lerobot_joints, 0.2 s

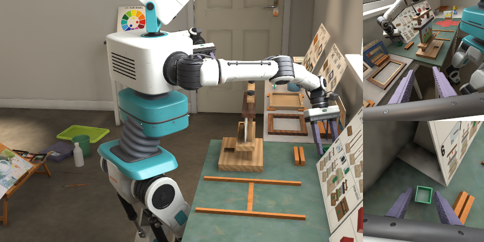R joints 88 27 -124 46 -88 82 133, 558 -427 37, -17 -44 -88, -93 37 0, 60. L joints 77 50 -75 65 140 -92 90, 496 195 237, -24 -83 -50, -96 27 0, 50. Torso joints 346. Base. Camera -737 -1307 796, 53 76 -38, 81 -58 -4
{"right_j1.pos": 87.7, "right_j2.pos": 26.6, "right_j3.pos": -123.6, "right_j4.pos": 46.3, "right_j5.pos": -88.5, "right_j6.pos": 82.4, "right_j7.pos": 133.0, "right_grip.pos": 47, "left_j1.pos": 76.6, "left_j2.pos": 49.5, "left_j3.pos": -74.7, "left_j4.pos": 64.9, "left_j5.pos": 140.1, "left_j6.pos": -91.9, "left_j7.pos": 89.9, "left_grip.pos": 39, "t1.pos": 345.9, "forward.pos": 0.0, "left.pos": 0.0, "turn_left.pos": 0.0}

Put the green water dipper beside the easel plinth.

{"right_j1.pos": 87.4, "right_j2.pos": 26.5, "right_j3.pos": -123.6, "right_j4.pos": 46.1, "right_j5.pos": -88.6, "right_j6.pos": 82.1, "right_j7.pos": 133.0, "right_grip.pos": 15, "left_j1.pos": 76.6, "left_j2.pos": 49.5, "left_j3.pos": -74.7, "left_j4.pos": 64.9, "left_j5.pos": 140.1, "left_j6.pos": -91.9, "left_j7.pos": 89.8, "left_grip.pos": 39, "t1.pos": 345.8, "forward.pos": 0.0, "left.pos": 0.0, "turn_left.pos": 0.0}
